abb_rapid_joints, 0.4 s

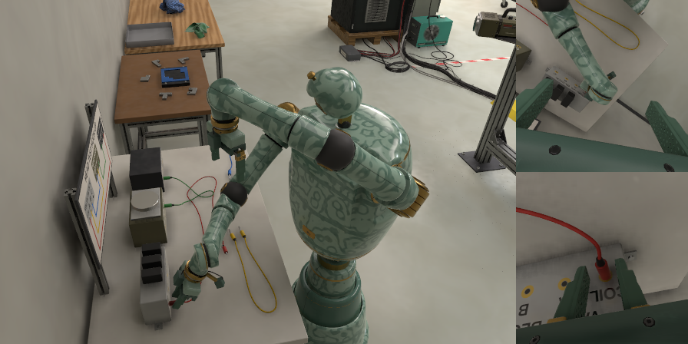R joints 52 2 -50 65 40 -104 101, 605 -89 62, 45 -22 -86, 44 90 0, 32. L joints 137 -6 -98 60 -91 125 -157, 405 -71 497, 0 0 -100, 0 100 0, 110. Torso joints 399. Base. Camera 886 718 1180, -47 -64 -61, -80 59 0
T_ROB_R: MoveAbsJ [51.7,1.8,-50.5,64.7,40.2,-103.9,101.2], vmax, fine, tool0;
T_ROB_R: g_MoveTo 31.5;
T_ROB_L: MoveAbsJ [136.9,-6.4,-98.4,59.8,-90.8,125.1,-156.9], vmax, fine, tool0;
T_ROB_L: g_MoveTo 110.0;
Set_torso [399.4];
Set_base [0.0,0.0,0.0];

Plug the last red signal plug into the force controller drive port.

T_ROB_R: MoveAbsJ [50.0,3.3,-48.9,71.9,42.7,-109.9,100.8], vmax, fine, tool0;
Set_base [-0.1,0.0,0.0];
